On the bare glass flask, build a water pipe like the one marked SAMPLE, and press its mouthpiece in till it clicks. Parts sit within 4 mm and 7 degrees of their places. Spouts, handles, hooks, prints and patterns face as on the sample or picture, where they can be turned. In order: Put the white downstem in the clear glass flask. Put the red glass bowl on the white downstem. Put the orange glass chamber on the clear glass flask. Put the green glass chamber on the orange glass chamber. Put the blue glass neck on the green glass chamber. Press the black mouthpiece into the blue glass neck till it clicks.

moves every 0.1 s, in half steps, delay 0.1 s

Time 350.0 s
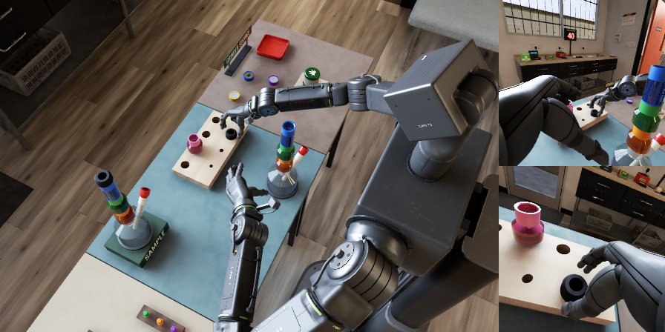C558 R483801472477593472424500565055t513506604i520573606m506573605r492534555l482532550e581734456 L500748394539564566569526433080t513510603i518411604m503410605r489410602l476412586e493724275

R501506499
hold
hold
hold
Rm499500500
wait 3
Rt500506500i500496500m500494500
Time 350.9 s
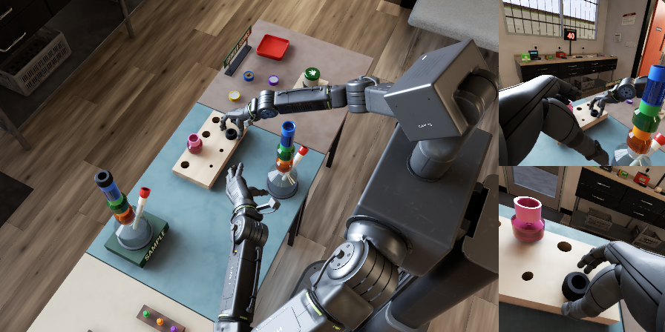C558 R483802472476593473424500565055t513506604i520573606m505573605r492534555l482532550e580734455 L500748394539564566569526433080t513510603i518411604m503410605r489410602l476412586e493724275

R500498497t500511500i500490500m500489500
Rt500512500i500490500m500488500
Rt500511500i500489500m500488500
Rt500503500i500487499m500491500
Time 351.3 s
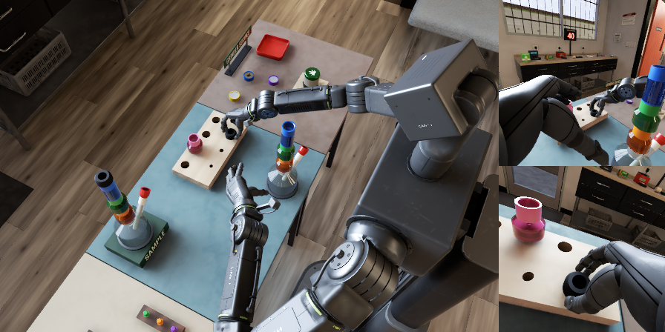C558 R483802472476593473424500565036t513515605i520564606m505563606r492534555l482532550e580735455 L500748394539564566569526433080t513510603i518411604m503410605r489410602l476412586e493724275

Rt500507499i499496499m500496499r500500499l500501500
Rt501520495i498494498m500493496r500500497l500501498
Rt503530491i498492497m500490495l501500498
R503492497t503527492i499490497l501500498
